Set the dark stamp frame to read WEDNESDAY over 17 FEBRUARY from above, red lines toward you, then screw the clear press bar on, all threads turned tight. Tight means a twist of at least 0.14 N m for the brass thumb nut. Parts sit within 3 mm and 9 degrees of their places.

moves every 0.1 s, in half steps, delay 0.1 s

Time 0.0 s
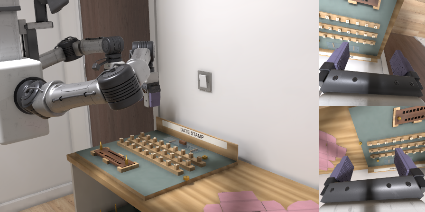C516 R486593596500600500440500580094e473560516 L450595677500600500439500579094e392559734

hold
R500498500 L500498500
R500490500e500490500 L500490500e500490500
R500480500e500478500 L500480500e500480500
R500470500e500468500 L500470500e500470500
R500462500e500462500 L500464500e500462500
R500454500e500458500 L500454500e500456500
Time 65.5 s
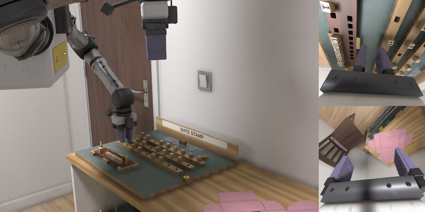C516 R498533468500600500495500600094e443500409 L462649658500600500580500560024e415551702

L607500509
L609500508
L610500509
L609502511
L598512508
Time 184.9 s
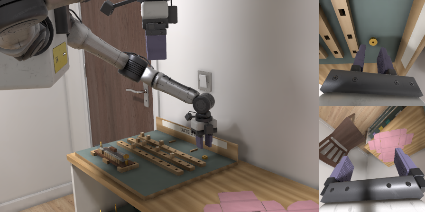C516 R498533468500600500495500600094e443500409 L541653638499600500590501543029e471572662

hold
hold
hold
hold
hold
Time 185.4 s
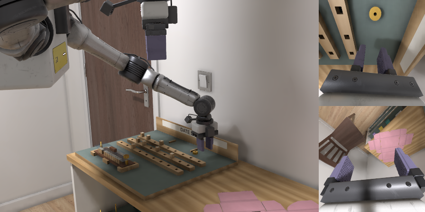C516 R498533468500600500495500600094e443500409 L542655638500600500589500545029e472573660

L493500513500460500500
L486500523500420500500
L481502530500402500500e479504521
L481500527500400500500e479504521
L483500528500398500500e477506520
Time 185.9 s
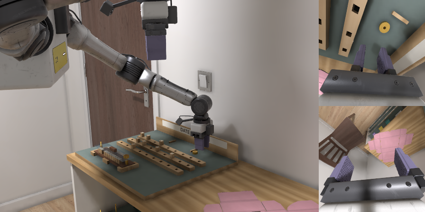C516 R498533468500600500495500600094e443500409 L539655643500600500552500586029e468574663

L481502527500398500500e476508518
L483500528500398500500e474508517
L484500527499408499500e477508514
L490500518500442500500e484504510
L496500507500478500500e494500506
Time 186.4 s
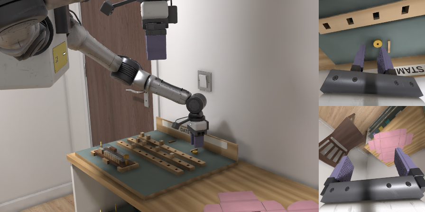C516 R498533468500600500495500600094e443500409 L534655650500600500467500594029e462576668

L500500500
hold
L500500500
hold
L500500500500494500500
L499500501500460500500
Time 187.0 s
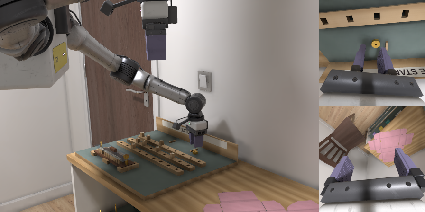C516 R498533468500600500495500600094e443500409 L534655651500600500463500593029e461576668

L497500503500422500500
L497500503500406500500
L497500503500402500500
L497500503500402500500
L497500503500400500500e493510496
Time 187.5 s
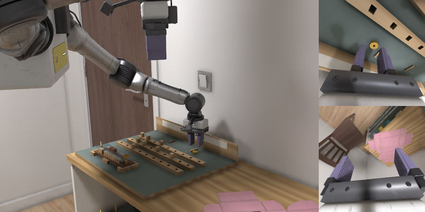C516 R498533468500600500495500600094e443500409 L533655651500600500410500543029e459579667

L499500504500402500500
L499500504500402500500
L497502503500400500500
L499500501500408500500
L497500503500442500500
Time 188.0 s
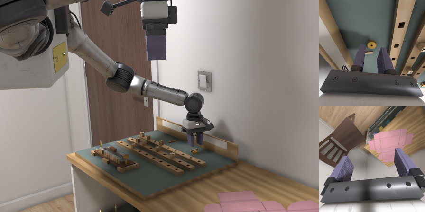C516 R498533468500600500495500600094e443500409 L533655652500600500411500455029e457582665

L497500503
hold
L501500501500500500500
hold
hold
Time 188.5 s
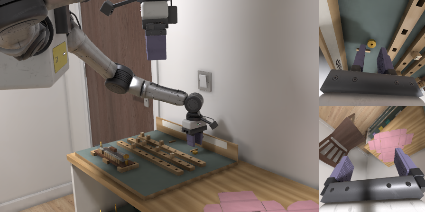C516 R498533468500600500495500600094e443500409 L533655653500600500420500440029e456584665

L500520497e506500494
L500540497
L500546500
L500540500
L500524500
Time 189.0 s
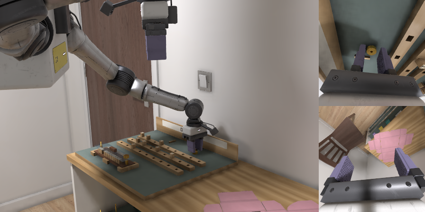C516 R498533468500600500495500600094e443500409 L533663653500600500420500440029e458585662

L500510500
hold
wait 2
L500500500500500500471
hold
hold
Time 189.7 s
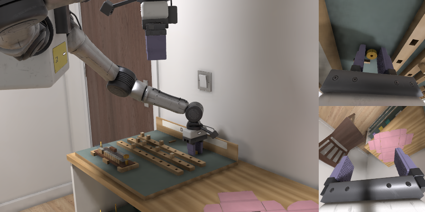C516 R498533468500600500495500600094e443500409 L533665653500600500420500440029e458586660

hold
hold
hold
L500488500
L500466500
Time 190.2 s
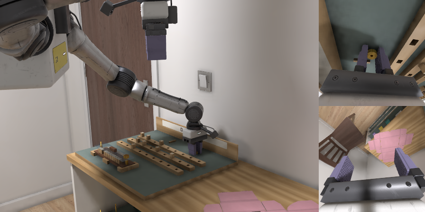C516 R498533468500600500495500600094e443500409 L533665653500600500420500440020e458586660

L494440503
L484418504
L460424505
L432454508e437482565
L404484511e420484564
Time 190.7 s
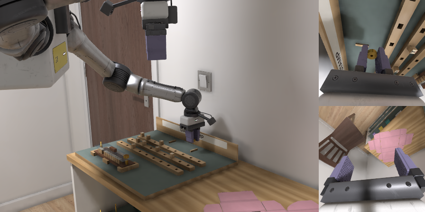C516 R498533468500600500495500600094e443500409 L529649653500600500420500440020e451582670

L391496512e412482562
L385500512e410478557
L385502512e413470554
L385502512
L385500512
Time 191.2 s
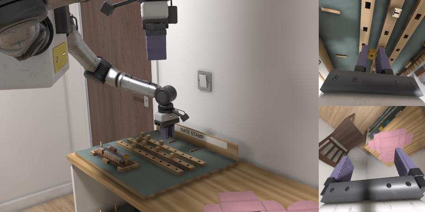C516 R498533468500600500495500600094e443500409 L501647656500600500420500440020e429576686

L387500513
L387502513
L387502513
L385500512
L397500512e466426531
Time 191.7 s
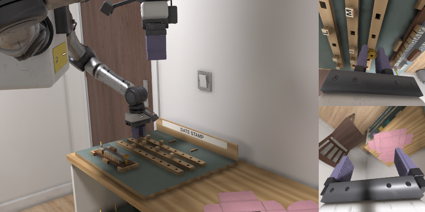C516 R498533468500600500495500600094e443500409 L470647659500600500420500440020e409562698

L416500509
L432500508e476460513
L433500507e459476504
L432502508e449482500
L432502508e446484497
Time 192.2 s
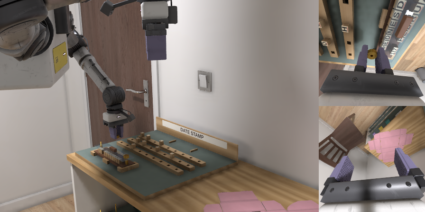C516 R498533468500600500495500600094e443500409 L448647662500600500420500441020e400548703

L436504507e449484497
L446512505e459492495
L459518504e470504493
L477514503e476508493
Le482508493
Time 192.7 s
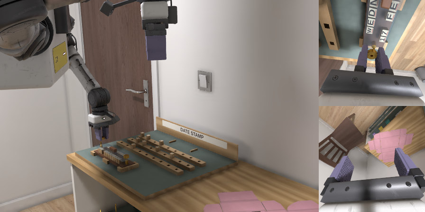C516 R498533468500600500495500600094e443500409 L433649663500600500420500441020e389545702

hold
hold
L501502499
L500504497
L500504497e486514491
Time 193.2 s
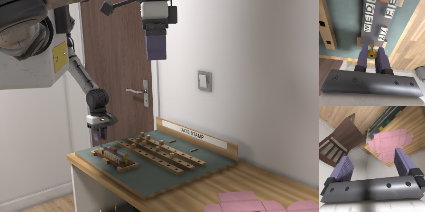C516 R498533468500600500495500600094e443500409 L432650664500600500420500441020e386546701

L500506497e477518489
L499508499e480518489
L500508500e485516490
L500506500e485514490
hold
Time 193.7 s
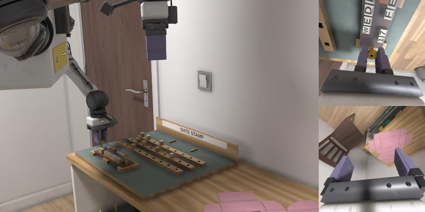C516 R498533468500600500495500600094e443500409 L431652663500600500420500440020e382550698

hold
hold
L500506500
L500510500e485518487
L500510500e478522483
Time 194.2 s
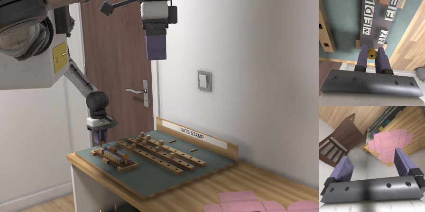C516 R498533468500600500495500600094e443500409 L432653663500600500420500441020e381552697

L500506500501504499500e483514489
L500502500501526499500
L500504500500554500500
L500504500500582500500
L500504500500600500500
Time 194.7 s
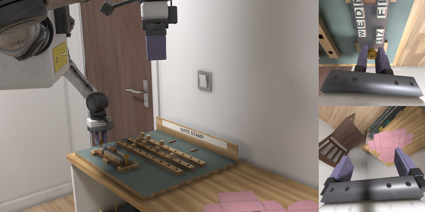C516 R498533468500600500495500600094e443500409 L431653663500600500407500464020e381553697

L500502500500608500500
L501502499500610500500
L501502499500610500500
L503502500500610500500
L503502500500610500500
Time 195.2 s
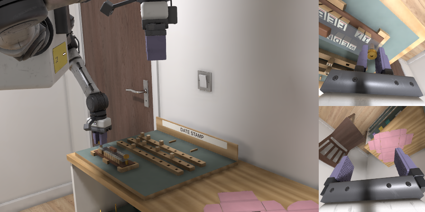C516 R498533468500600500495500600094e443500409 L431653663500600500419500558020e393547702

L501502499500610500500
L501502499499610499500
L501502499499610499500
L501502499500610500500
L501502499500610500500
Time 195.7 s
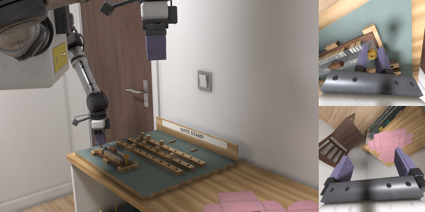C516 R498533468500600500495500600094e443500409 L431653663500600500507500600020e398544704

L501502499500610500500
L501502499500610500500
L503502497499610499500
L503502497499610499500
L503502497500608500500
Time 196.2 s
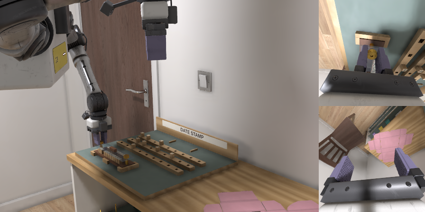C516 R498533468500600500495500600094e443500409 L431653664500600500588500547020e401543704

L501502499500610500500
L501502499499610499500
L501502499499610499500
L501502499500610500500
L501502499500610500500
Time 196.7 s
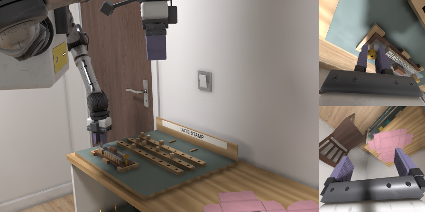C516 R498533468500600500495500600094e443500409 L431654664500600500587500451020e404542705

L500502497500610500500
L500502497500610500500
L500502497500610500500
L500502497500610500500
L500502497500610500500
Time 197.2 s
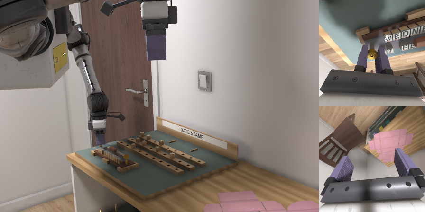C516 R498533468500600500495500600094e443500409 L431654663500600500505500400020e405542705

L501502499500606500500
L501502499500588500500
L501502499500564500500
L501502499500534500500
hold
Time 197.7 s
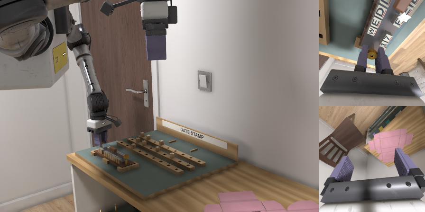C516 R498533468500600500495500600094e443500409 L431654663500600501433500425020e407542705

hold
L501502499500500500510
L501502499500500500508
hold
hold
L500500500
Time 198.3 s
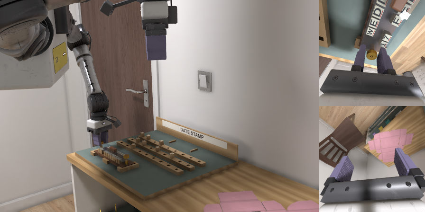C516 R498533468500600500495500600094e443500409 L432654663500600501432500427030e407542705

hold
L500500500500496500500
L500500500499474499500
L500500500500448500500
L499500501500422500500
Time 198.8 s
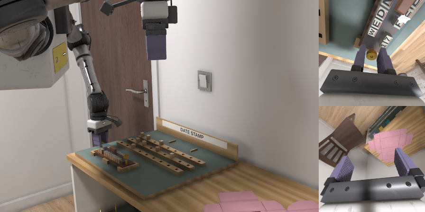C516 R498533468500600500495500600094e443500409 L432654663500600500442500418028e406542705

L499500499500402500500
L500500500500396500500
L500500500500394500500
L500500500500394500500
L500500500500394500500
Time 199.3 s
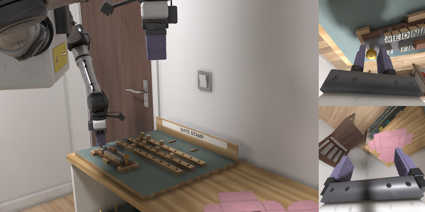C516 R498533468500600500495500600094e443500409 L432654663500600500529500404028e405542705

L500500500500394500500
L499500501500394500500
L500500500500394500500
L500500500500394500500
L500500500500394500500
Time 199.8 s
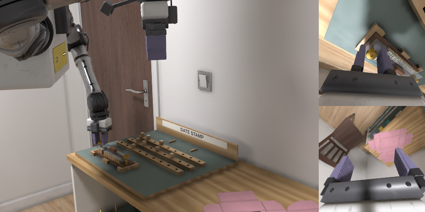C516 R498533468500600500495500600094e443500409 L432654663500600500596500471028e404543705

L500500500500394500500
L500500500500394500500
L500500500500394500500
L500500500500394500500
L500500500500394500500
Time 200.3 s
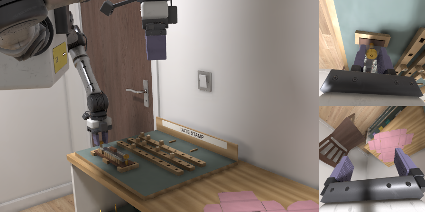C516 R498533468500600500495500600094e443500409 L432654663500600500577500564028e402543704

L499500499500394500500
L500500500500394500500
L500500500500394500500
L500500500500394500500e496502499
L500500500500394500500
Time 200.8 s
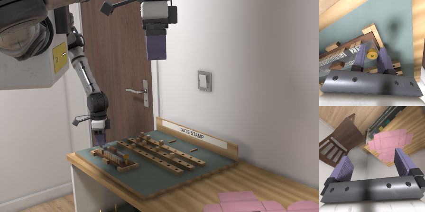C516 R498533468500600500495500600094e443500409 L431654663500600500490500599028e399545704

L501500501500398500500
L499500501500416500500
L500500500500438500500
L501500499499466499500
hold
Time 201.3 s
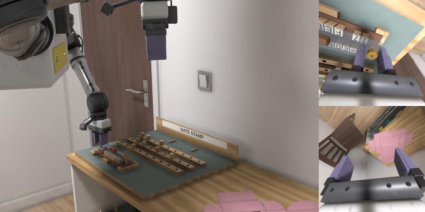C516 R498533468500600500495500600094e443500409 L431654663500600500424500565028e397545703

L500500500500500500500
hold
L500500500500500500471
hold
hold
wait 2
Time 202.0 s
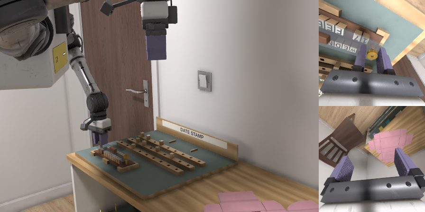C516 R498533468500600500495500600094e443500409 L431654663500600500423500564022e396545703

hold
L501500499500504500500
L501500499500526500500
L501500499500552500500
L501500499500576500500
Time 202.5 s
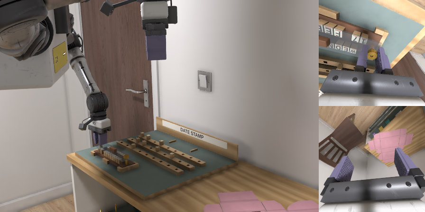C516 R498533468500600500495500600094e443500409 L431654663500600500432500573020e397545703

L501500499500594500500
L501500499500602500500
L501500499500604500500
L501500499500604500500
L501500499500604500500
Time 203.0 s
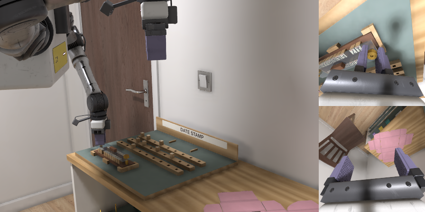C516 R498533468500600500495500600094e443500409 L431654663500600500513500599020e400544704

L501500499500604500500
L501500499500602500500
L501500499500602500500
L501500499500602500500
L501500499500604500500
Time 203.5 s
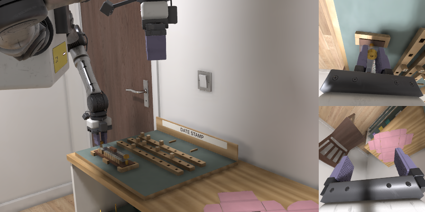C516 R498533468500600500495500600094e443500409 L431654664500600500588500547020e402543704

L501500499500604500500
L501500499500604500500
L501500499500602500500
L501500499500602500500
L501500499500602500500
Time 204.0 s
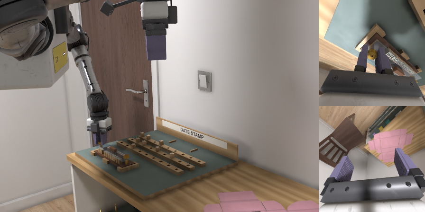C516 R498533468500600500495500600094e443500409 L431654664500600500589500455020e404543705

L501500499500604500500
L500500497500604500500
L501500499500602500500
L501500499500602500500
L501500499500604500500
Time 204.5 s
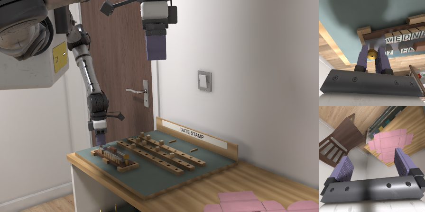C516 R498533468500600500495500600094e443500409 L431654663500600500515500401020e406542705

L501500499500600500500
L501500499500582500500
L501500499500558500500
L501500499500532500500
hold
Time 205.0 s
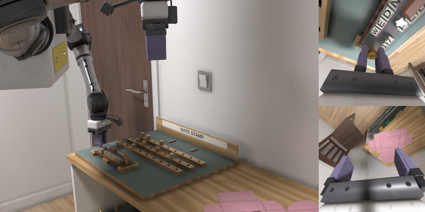C516 R498533468500600500495500600094e443500409 L431654663500600500445500416020e407542705

hold
L501500499500500500510
L501500499500500500508
hold
hold
L499500501500494500500
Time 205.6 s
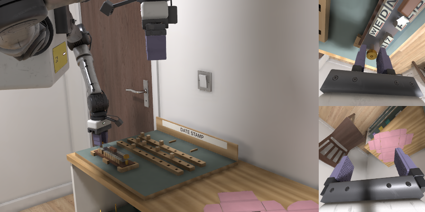C516 R498533468500600500495500600094e443500409 L432654663500600500443500418030e407542705

L499500501500472500500
L500500500500444500500
L500500500500416500500
L500500500500398500500
L500500500500392500500
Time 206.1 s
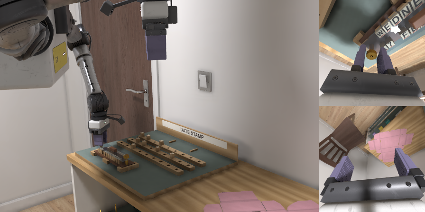C516 R498533468500600500495500600094e443500409 L432654663500600500478500402028e406542705

L500500500500390500500
L499500499499390501500
L499500499499388501500
L500500500500388500500
L501500501500390500500
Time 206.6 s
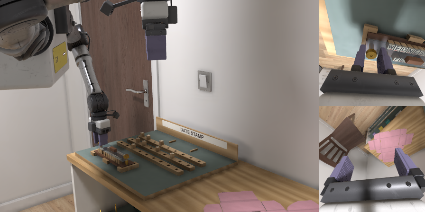C516 R498533468500600500495500600094e443500409 L431654663500600500571500430028e405542705

L500500500500390500500
L500500500501388501500
L500500500501390501500
L500500500500390500500
L499500501500390500500
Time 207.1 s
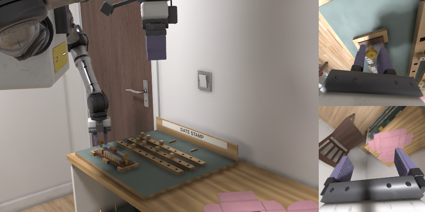C516 R498533468500600500495500600094e443500409 L432654663500600500597500525028e403543704

L499500501500388500500
L500500500500388500500
L500500500500390500500
L501500499500390500500
L501500499500390500500
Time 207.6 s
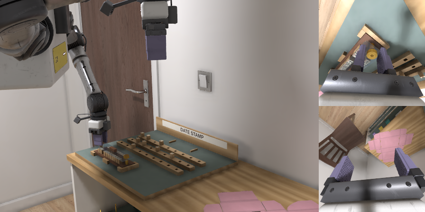C516 R498533468500600500495500600094e443500409 L431654663500600500528500596028e401544704

L500500500500388500500
L499500501500392500500
L500500500500412500500
L500500500500436500500
L500500500500466500500
